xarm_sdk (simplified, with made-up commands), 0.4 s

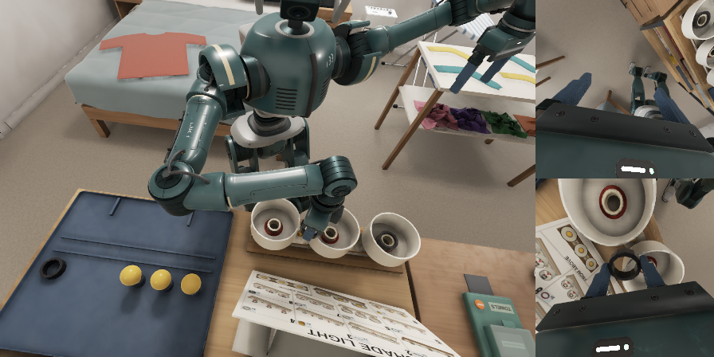R 433 -140 161, 0 -2 -100, -62 78 -2, 51. L 351 332 402, 0 0 -100, 0 -100 0, 110. Base. Camera 609 -397 736, -50 31 -81, 45 89 7
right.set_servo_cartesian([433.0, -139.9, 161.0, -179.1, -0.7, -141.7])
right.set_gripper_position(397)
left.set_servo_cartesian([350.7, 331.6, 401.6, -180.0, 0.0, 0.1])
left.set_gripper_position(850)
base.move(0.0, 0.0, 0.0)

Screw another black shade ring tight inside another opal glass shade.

right.set_servo_cartesian([459.3, -62.8, 159.6, -179.3, -0.4, -132.1])
right.set_gripper_position(318)
left.set_servo_cartesian([350.5, 331.6, 401.2, -180.0, 0.0, 0.1])
